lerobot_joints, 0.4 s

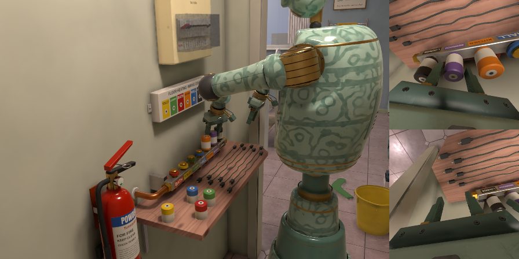R joints 1 52 -14 134 74 -110 76, 356 -310 152, 34 0 -94, 1 100 0, 52. L joints 79 -5 -104 71 85 -75 79, 477 -107 124, 28 -14 -95, 45 89 0, 52. Torso joints 428. Base. Camera -127 1197 615, 45 -84 -31, -89 -46 -4
{"right_j1.pos": 0.9, "right_j2.pos": 52.2, "right_j3.pos": -13.7, "right_j4.pos": 133.9, "right_j5.pos": 73.7, "right_j6.pos": -109.7, "right_j7.pos": 76.5, "right_grip.pos": 47, "left_j1.pos": 79.4, "left_j2.pos": -5.0, "left_j3.pos": -103.8, "left_j4.pos": 71.2, "left_j5.pos": 85.4, "left_j6.pos": -75.2, "left_j7.pos": 79.4, "left_grip.pos": 47, "t1.pos": 427.9, "forward.pos": 0.0, "left.pos": 0.0, "turn_left.pos": 0.0}

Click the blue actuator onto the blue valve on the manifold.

{"right_j1.pos": 1.1, "right_j2.pos": 52.3, "right_j3.pos": -13.7, "right_j4.pos": 134.0, "right_j5.pos": 73.9, "right_j6.pos": -109.9, "right_j7.pos": 76.7, "right_grip.pos": 47, "left_j1.pos": 87.2, "left_j2.pos": -0.6, "left_j3.pos": -104.2, "left_j4.pos": 83.8, "left_j5.pos": 90.5, "left_j6.pos": -80.2, "left_j7.pos": 90.4, "left_grip.pos": 47, "t1.pos": 426.8, "forward.pos": 0.0, "left.pos": -0.1, "turn_left.pos": 0.0}
